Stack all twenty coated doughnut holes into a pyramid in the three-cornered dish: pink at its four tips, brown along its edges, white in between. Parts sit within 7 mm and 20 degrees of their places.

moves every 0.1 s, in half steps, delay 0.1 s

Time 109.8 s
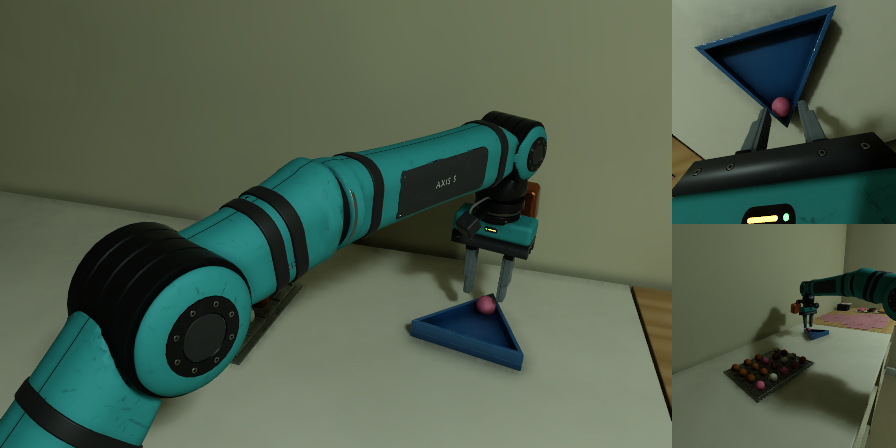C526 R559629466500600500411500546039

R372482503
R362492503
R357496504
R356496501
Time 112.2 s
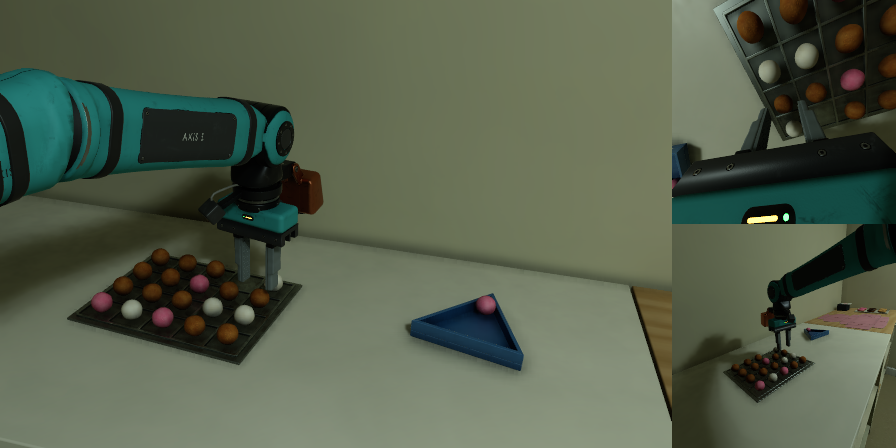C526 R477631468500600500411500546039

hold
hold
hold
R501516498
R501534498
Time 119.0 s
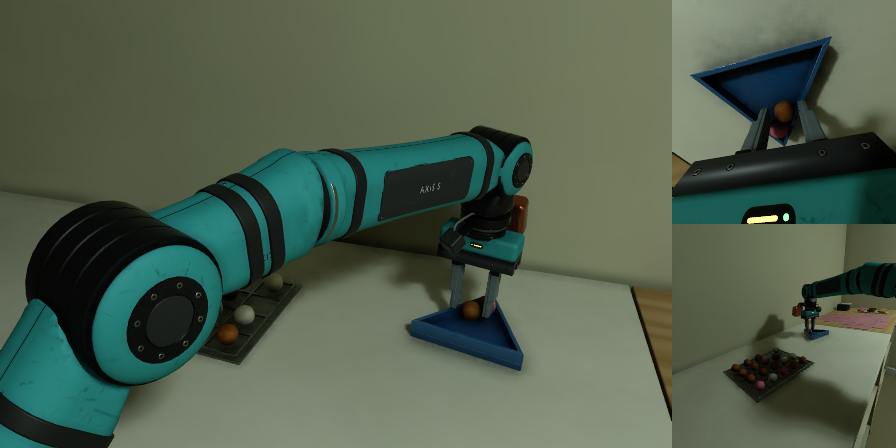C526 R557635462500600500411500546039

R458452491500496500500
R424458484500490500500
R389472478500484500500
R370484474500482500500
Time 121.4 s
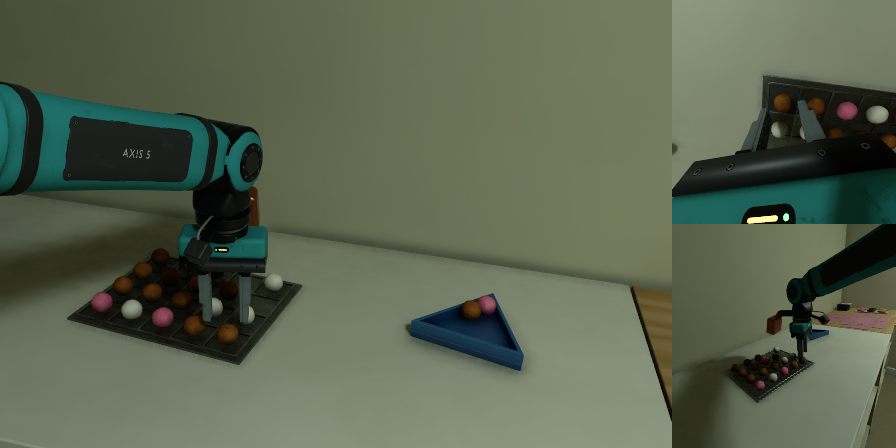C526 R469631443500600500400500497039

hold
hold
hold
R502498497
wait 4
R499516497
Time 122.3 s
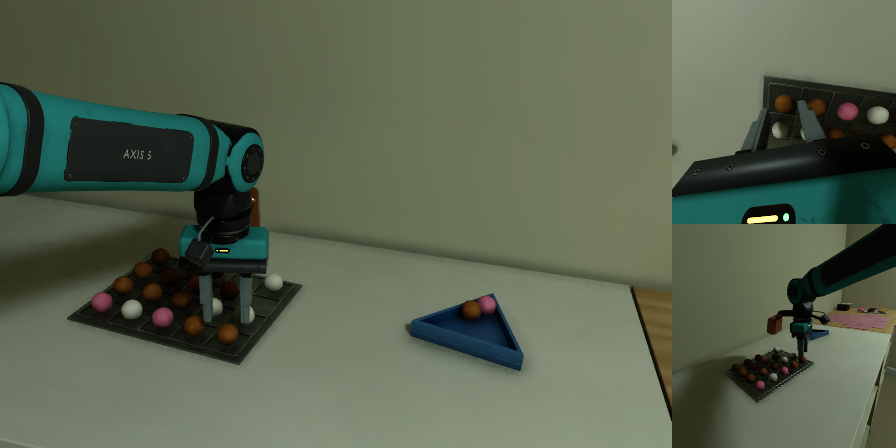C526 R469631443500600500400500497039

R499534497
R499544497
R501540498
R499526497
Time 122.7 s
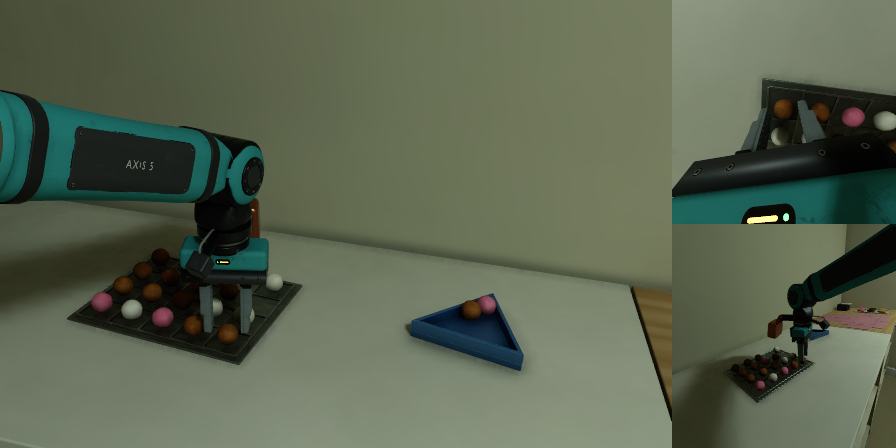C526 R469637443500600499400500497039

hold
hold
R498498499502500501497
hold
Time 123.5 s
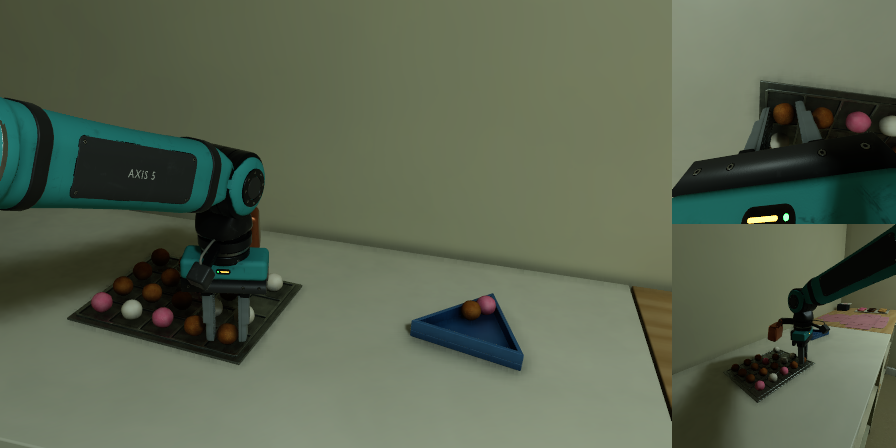C526 R469639443500600500400500497033

hold
R499496497500500500497
hold
hold
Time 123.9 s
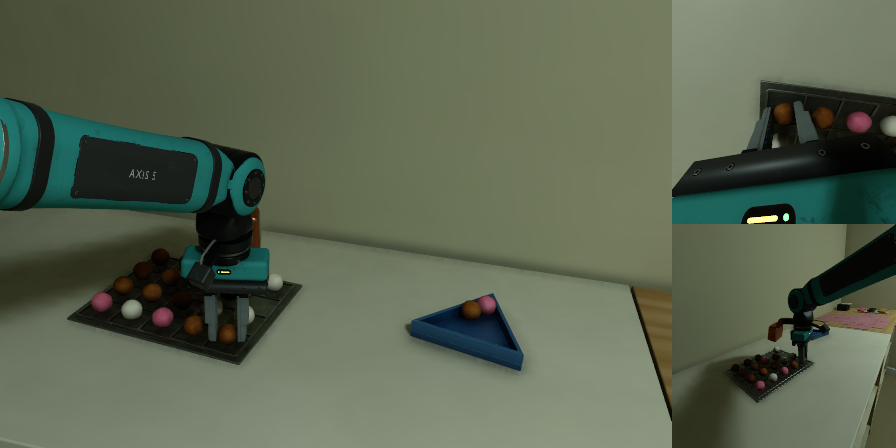C526 R469639443500600500400500497027

hold
R498498499
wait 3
R503478499
R510456500
R532438503501496498500
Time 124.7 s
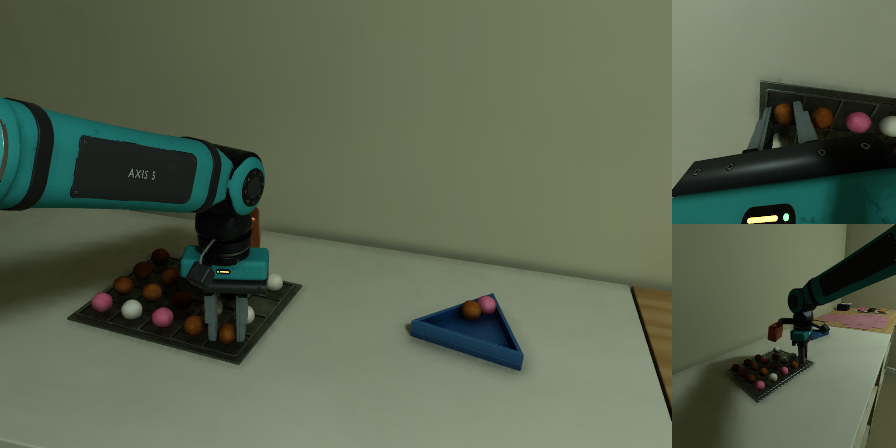C526 R469638443500600500400500497027

R559434506501492498500
R591444511500486500500
R615458516500482500500
R630472518500480500500
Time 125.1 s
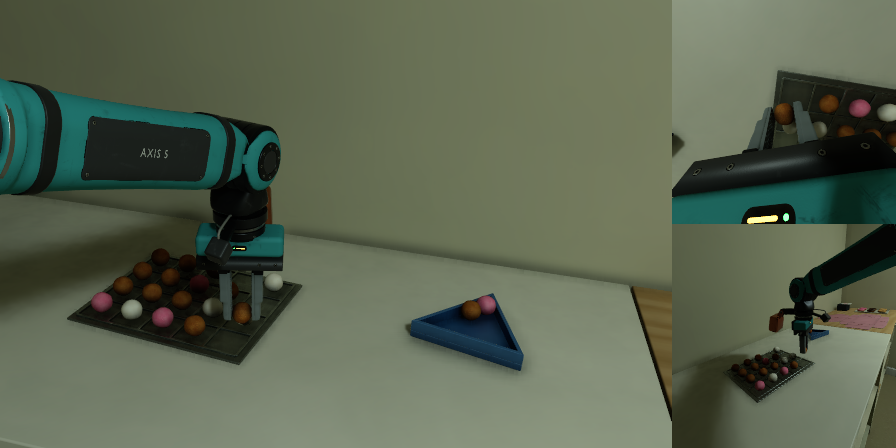C526 R478628444500600500400500493027

R637482519500480500500
R640488518500478500500
R640494518500478500500
R640496518501478498500
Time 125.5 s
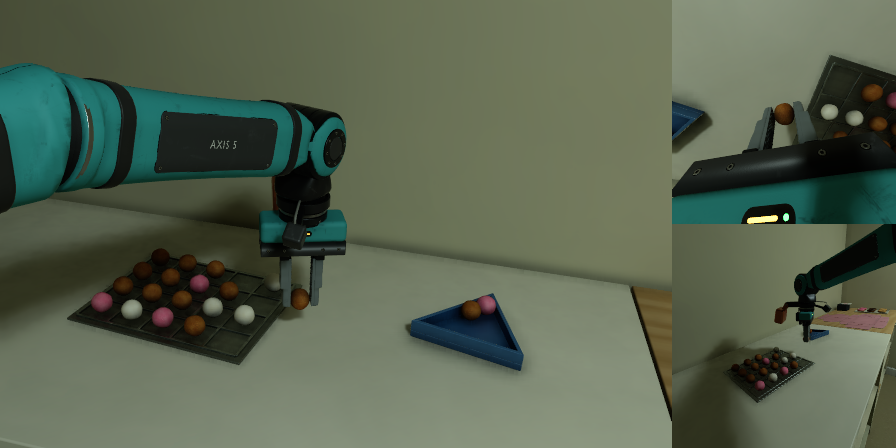C526 R499626448499600500402499481027

R640498518501478498500
R640498518501478498500
R639498520500478500500
R642498519498478499500
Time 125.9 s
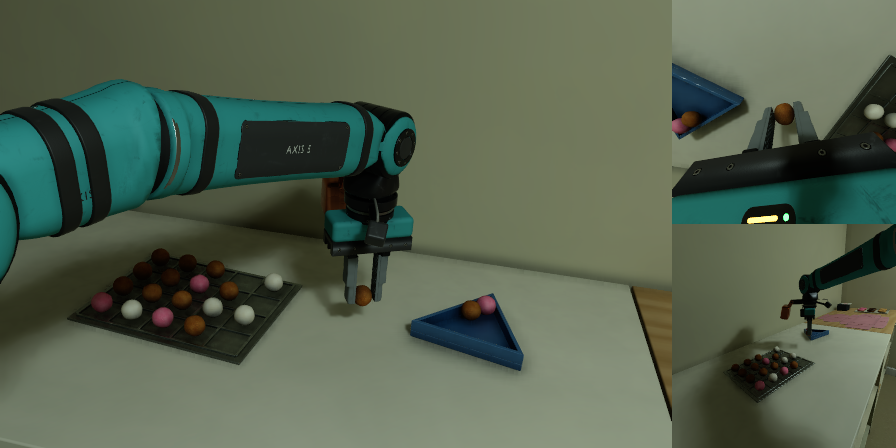C526 R521625451499600500405500470027

R639498520498480499500
R640498518499480497500
R637500519501480498500
R629500517501478498500
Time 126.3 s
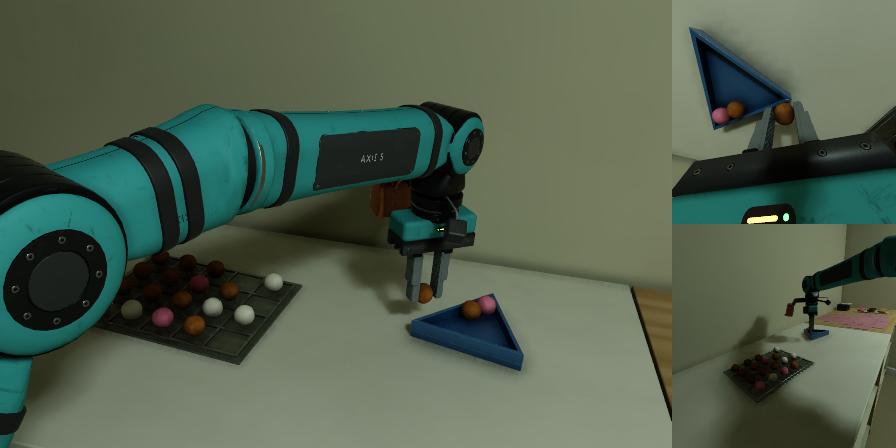C526 R543625455499600500409499459027

R615504516501478498500
R590506513500480500500
R566508509500484500500
R538506504
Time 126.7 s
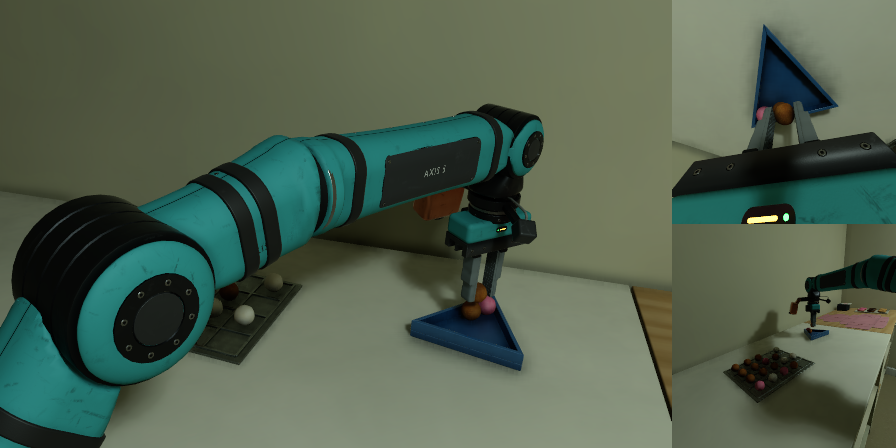C526 R561626457499600500414500449027

hold
hold
hold
hold
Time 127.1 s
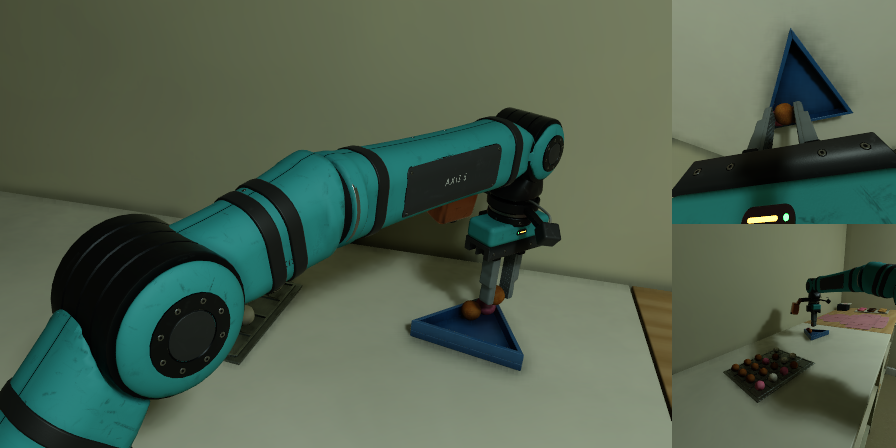C526 R565627458499600500416499447027

hold
hold
R497496501
R496496502
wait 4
R496512499
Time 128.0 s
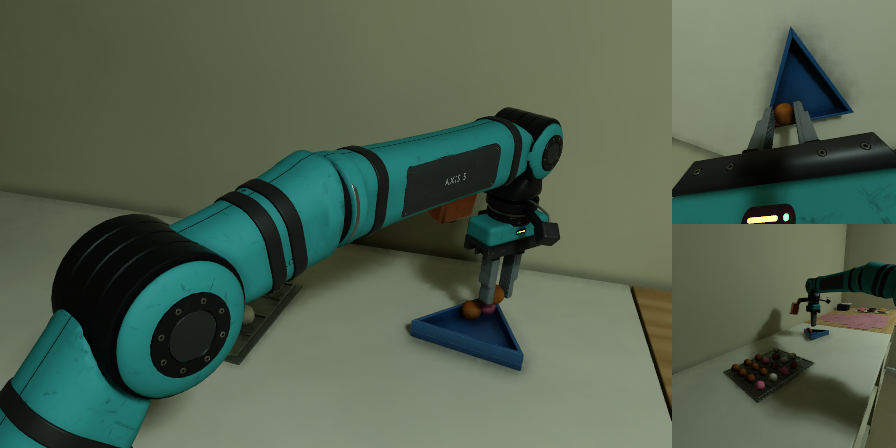C526 R564627458499600500415499447027

R496526499
R496536499
R498536499
R498526499
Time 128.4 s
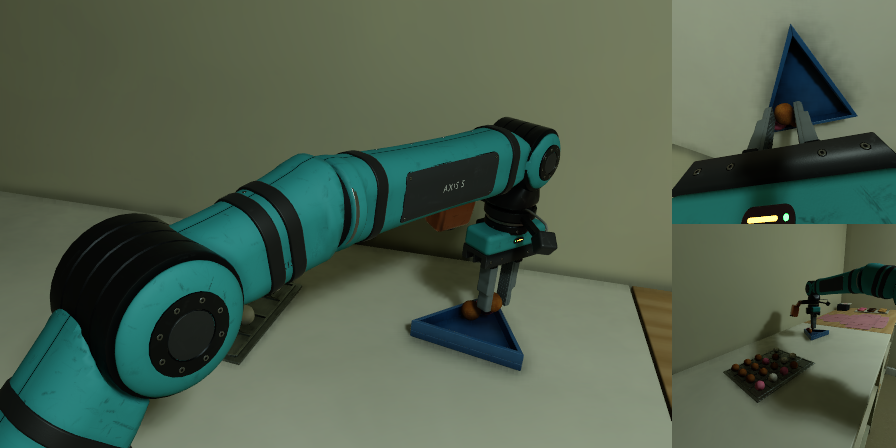C526 R564632458499600500415499447027

R498518499501498498512
hold
hold
R498498499500500500500
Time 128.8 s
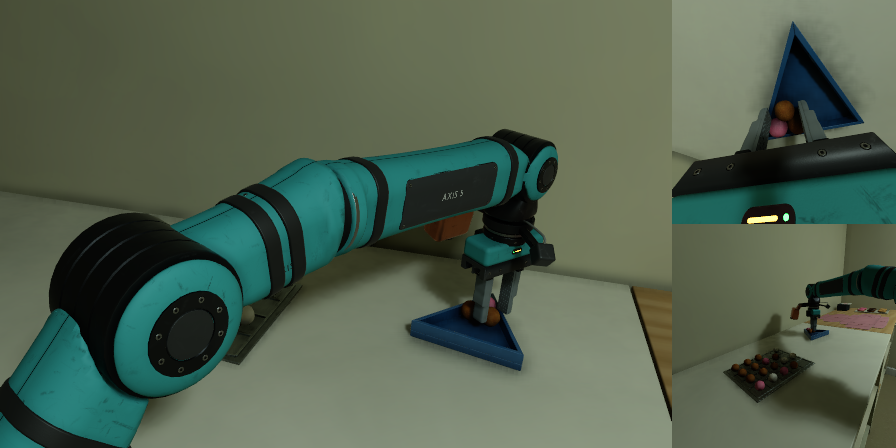C526 R564635458500600500416500446039

R497494501
R496478499
R487460501
R461452507500504500500
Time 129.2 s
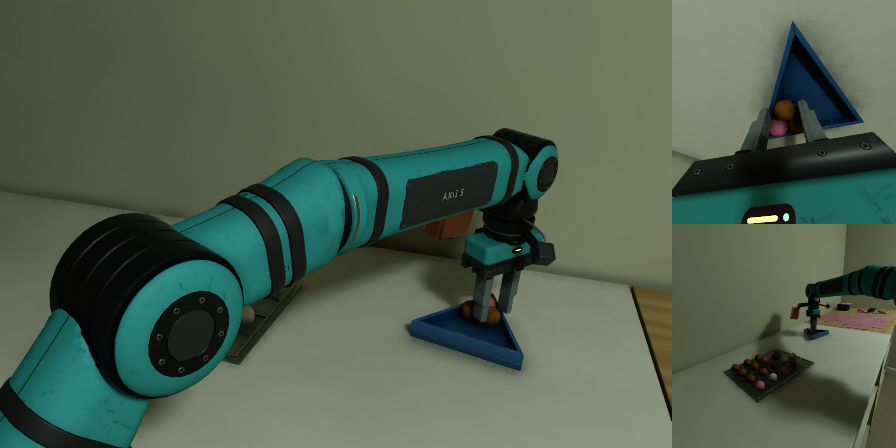C526 R564633458500600500416500446039

R430458518500510500500
R399472528500516500500
R379484532498520499500
R370492535500522500500
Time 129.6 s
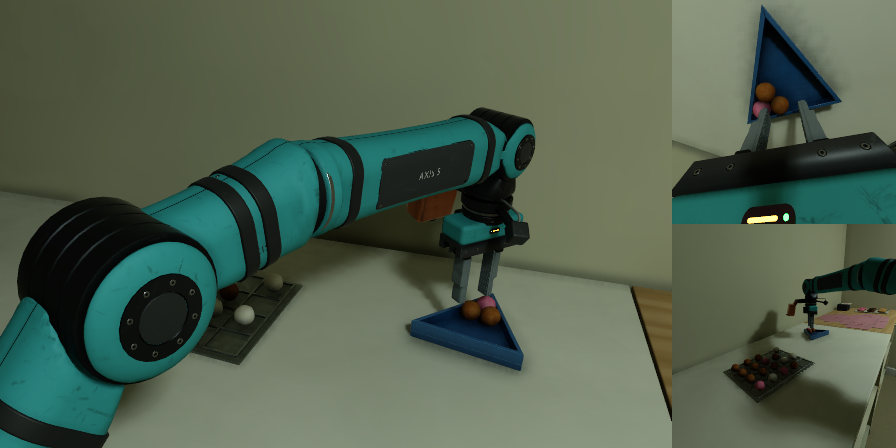C526 R552628462500600500412500452039

R364494536500524500500
R362496536500524500500
R363496535500524500500
R363496535500524500500
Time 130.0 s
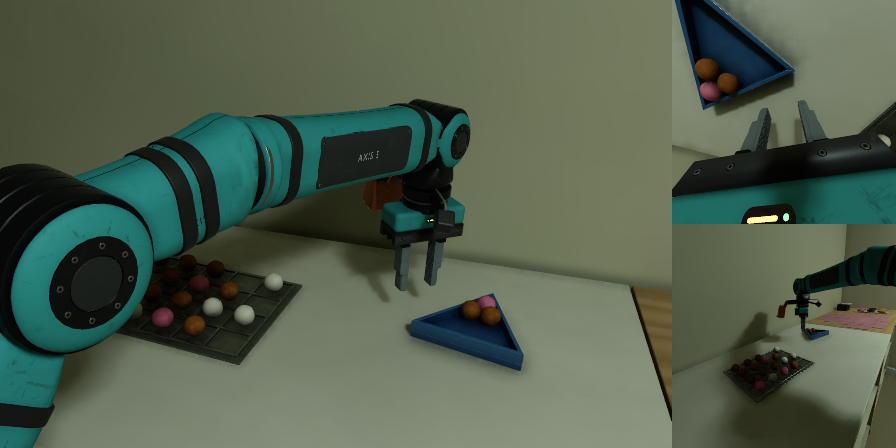C526 R531628467500600500407500463039

R364498536500524500500
R364496536502524501500
R364498536502524501500
R363498535502524501500
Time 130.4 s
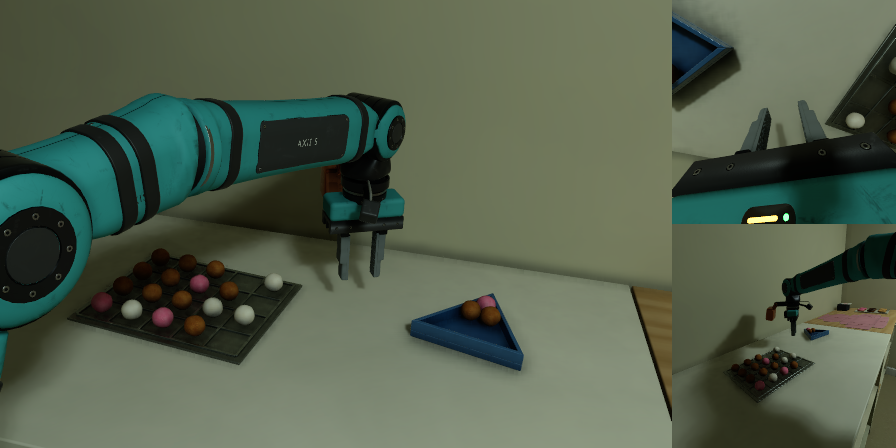C526 R510628473500600500403500476039

R365500534500524500500
R374502533500526500500
R389506528500524500500
R412512522500522500500
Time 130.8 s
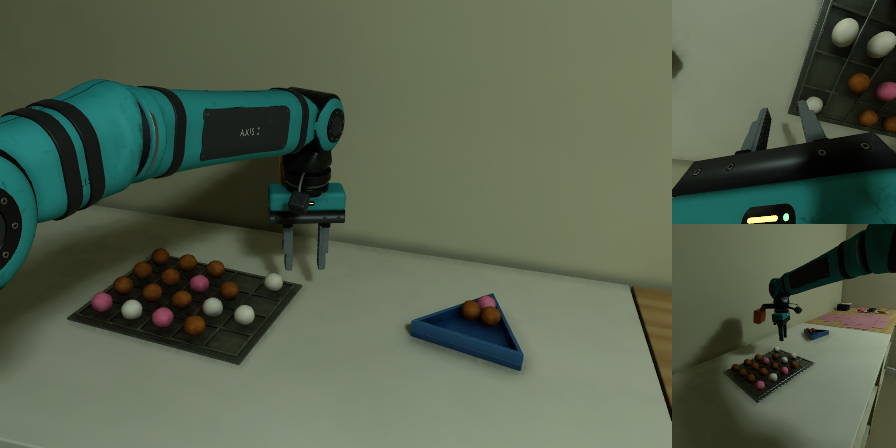C526 R490628478500600500401500489039

R437516515502518501500
R464512507
R483506503502506501500
hold
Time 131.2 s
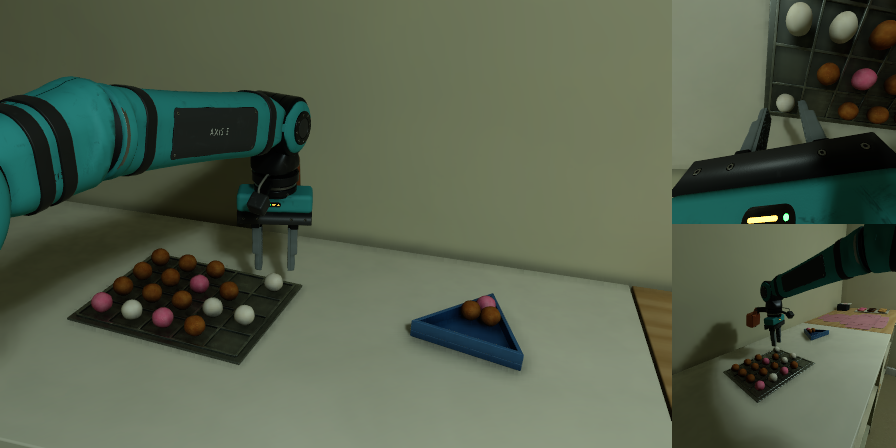C526 R482631480500600500400500497039

hold
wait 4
R503498495
hold
hold
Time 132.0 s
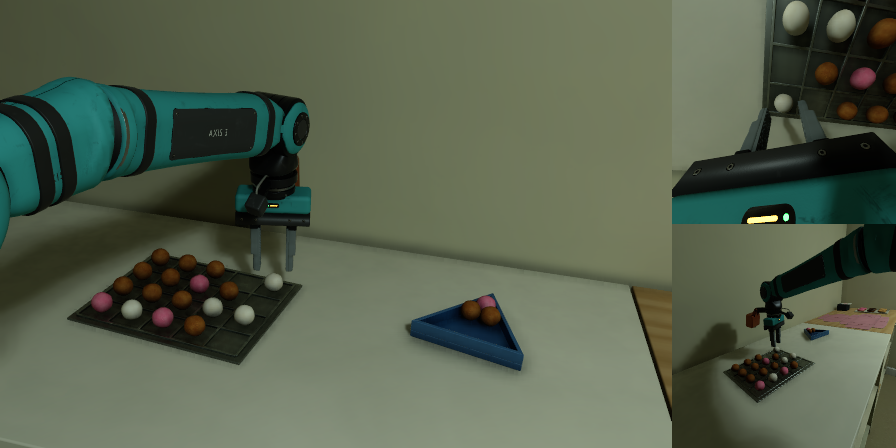C526 R482631480500600500400500497039

hold
hold
R499518497
R498536499
R498548499
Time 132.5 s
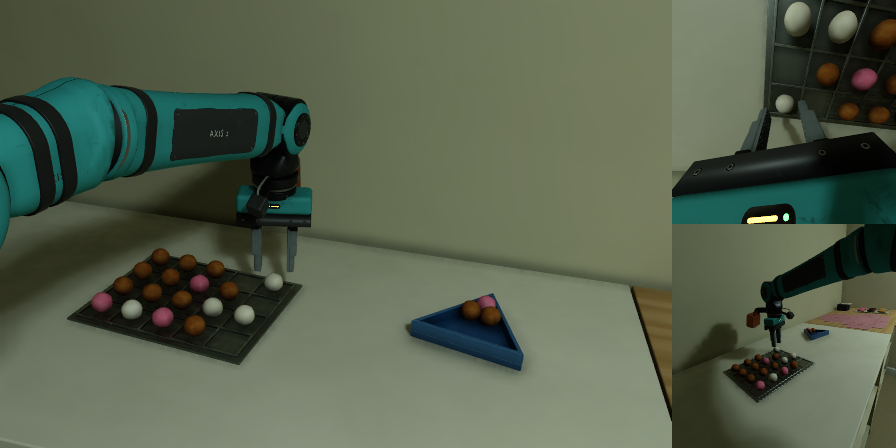C526 R482632480500600500400500497039

R500542500
R499526497
R499512497
hold
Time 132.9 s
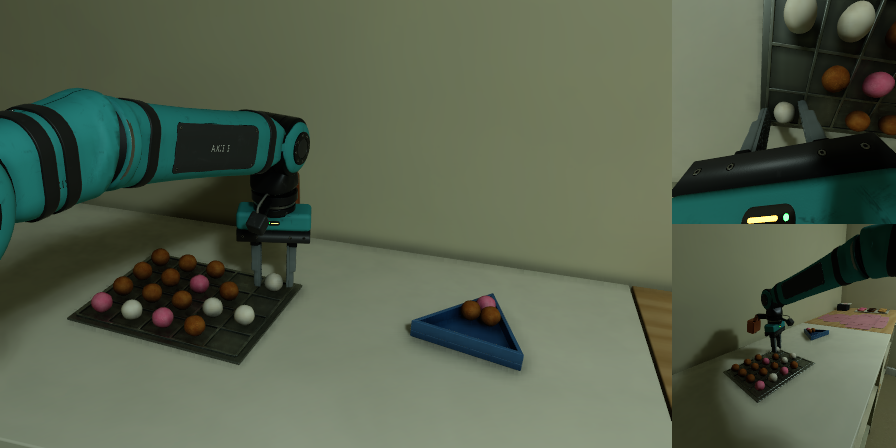C526 R482639480500600500400500497039

R499498497500500500497
R501498498500500500496
hold
R501496498500500500497
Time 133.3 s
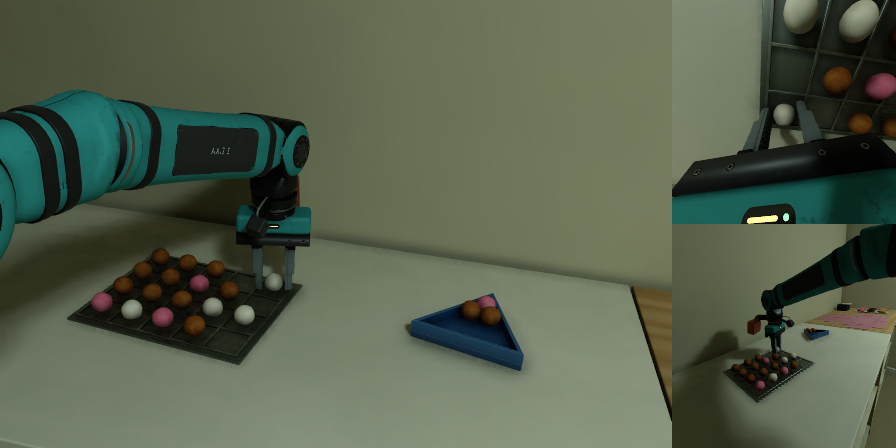C526 R482639480500600500400500497035

hold
R499496497500500500497
hold
hold
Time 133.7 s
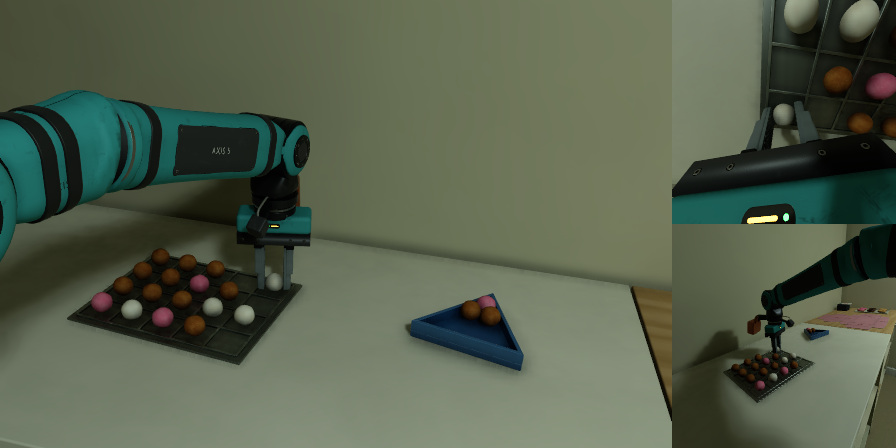C526 R482639480500600500400500497029

R498498499500500500497
hold
hold
hold
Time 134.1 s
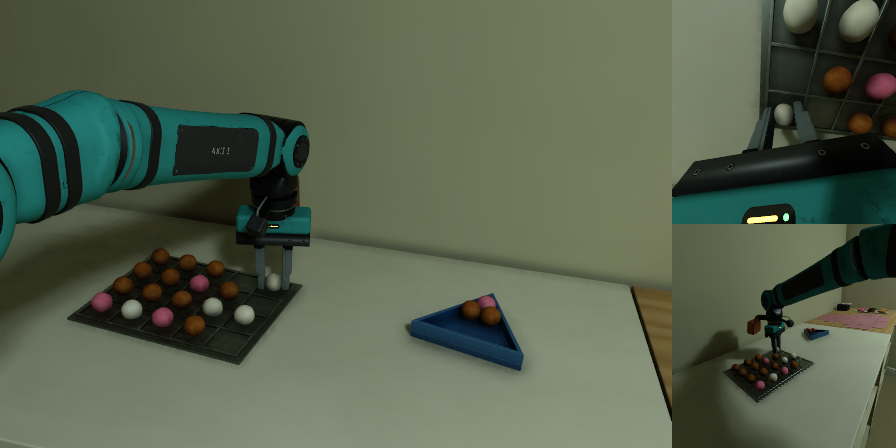C526 R482639480500600500400500497027

R504474498
R512454493
R536436486500504500500
R563434475500510500500
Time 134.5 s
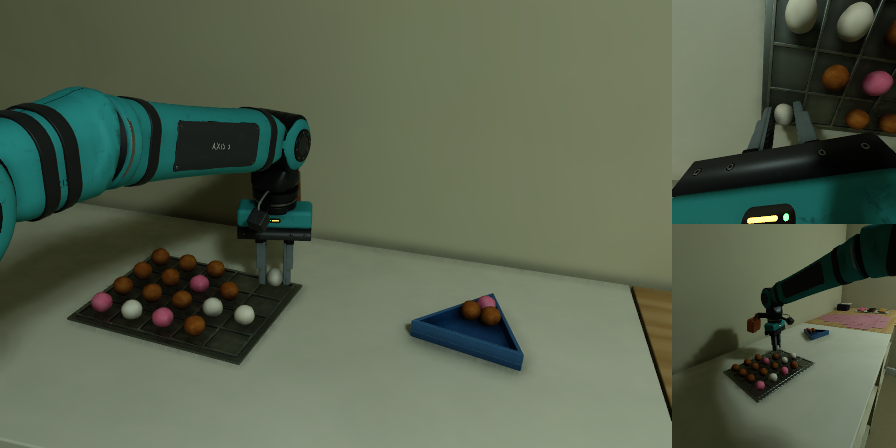C526 R483634479500600500400500498027

R594444465500516500500
R617456456500522500500
R633470450500524500500
R640482448500526500500
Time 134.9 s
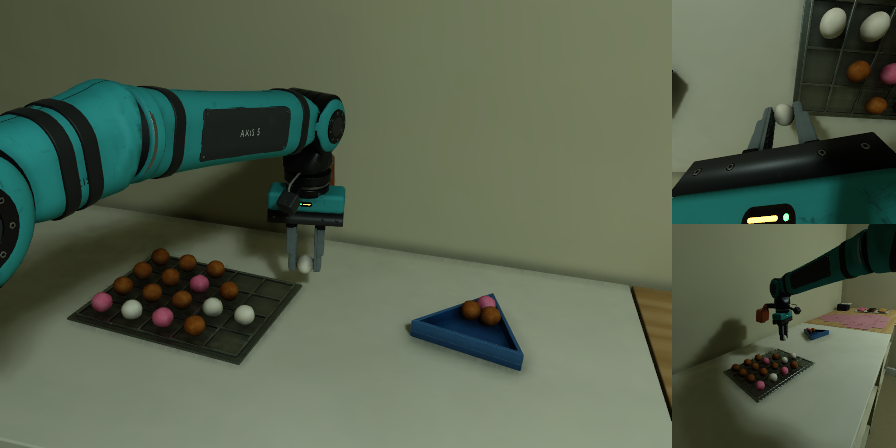C526 R499627474500600500400500508027

R643490447501526498500
R644496448501526498500
R643496447501526498500
R643498447500526500500
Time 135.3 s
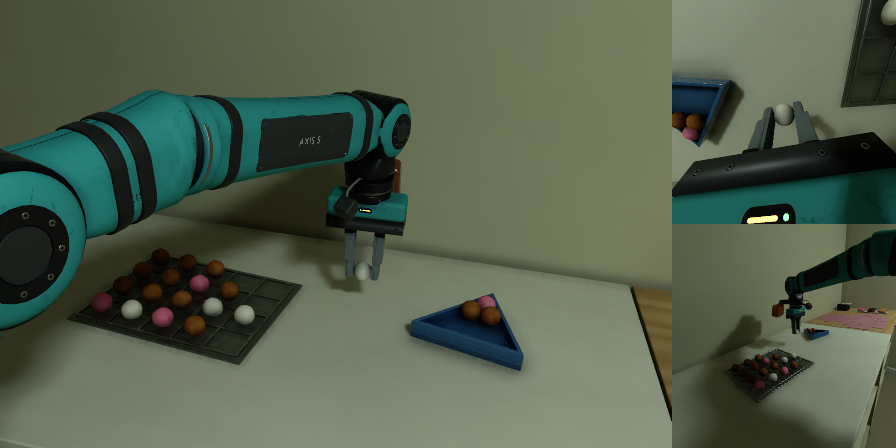C526 R522626466500600500402500522027

R643498447498526499500
R641498449498526499500
R632500452498526499500
R618502455500524500500
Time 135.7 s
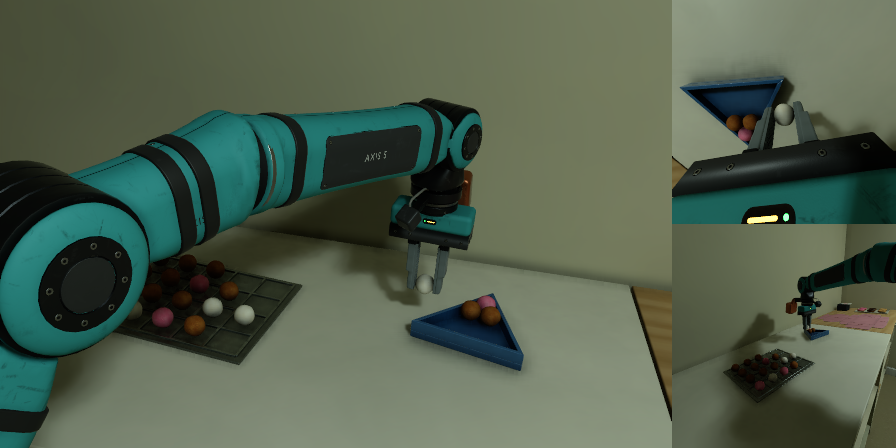C526 R544626459499600500406500535027

R594506465501522498500
R568508474501518498500
R539506485499512497500
hold
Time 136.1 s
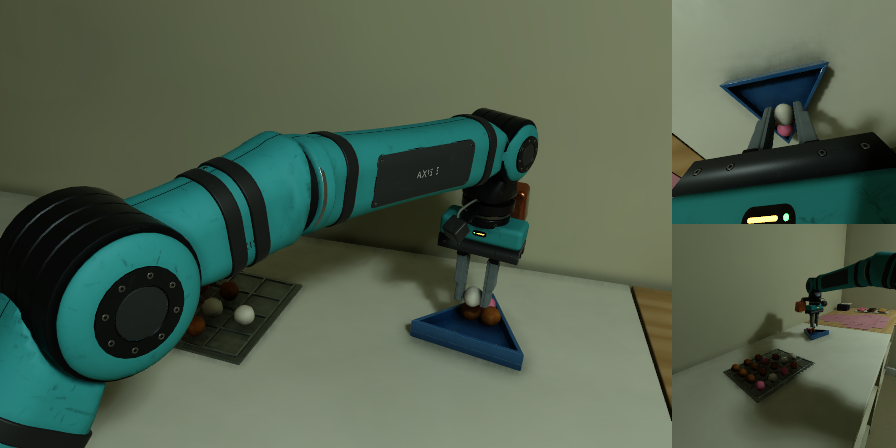C526 R557628454500600500411499545027

hold
hold
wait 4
R494498501
hold
